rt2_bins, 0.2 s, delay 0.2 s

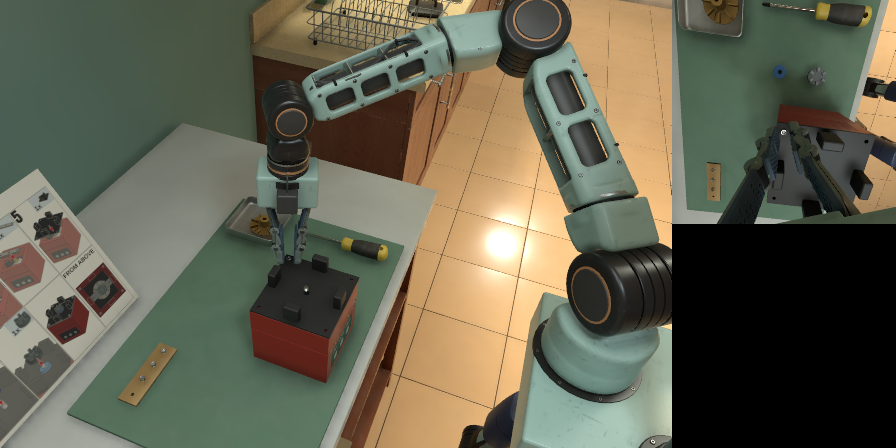R 523 -51 164, 0 1 -100, -92 -39 0, 16. Base. Camera 223 575 855, 24 -70 -67, -93 -36 5

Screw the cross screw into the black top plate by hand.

0 128 128 127 128 126 219 225 128 128 128
